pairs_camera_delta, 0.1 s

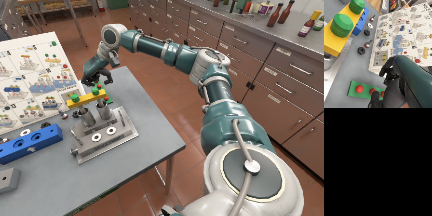R -259 -95 622, -5 57 82, -96 20 -19, 21, tips 17 22 106, 17 72 108, 6 44 74, -10 41 66, -21 39 59. Base. Head -47 49. Camera 1347, 0 -66 -75

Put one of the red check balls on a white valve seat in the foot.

position x=+0 y=+5 z=+5 grip=+1 thumb thumb_x=+0 thumb_y=+0 thumb_z=+0 index index_x=+0 index_y=+1 index_z=-1 middle middle_x=+0 middle_y=+0 middle_z=+0 ring ring_x=+0 ring_y=+0 ring_z=-1 little little_x=+0 little_y=+0 little_z=+0
